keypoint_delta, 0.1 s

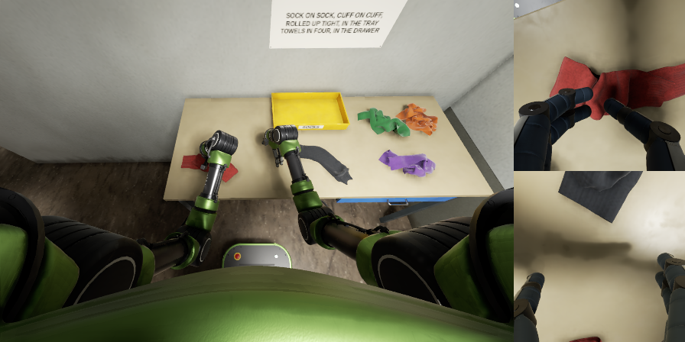R 73 796 507, 0 100 0, 51 0 -86, 126, tips 0 -75 145, 12 74 147, -12 74 147. L -192 750 419, -6 100 6, -92 -8 38, 13, tips 0 14 143, 12 -16 145, -12 -16 145. Base. Head 0 63. Camera 1674, 0 89 45, 100 0 0

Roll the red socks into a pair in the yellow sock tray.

R500500500t500500500i500500500m500500500 L464511524499502487524498494t500507502i500497501m500497501 B500500500 E500500
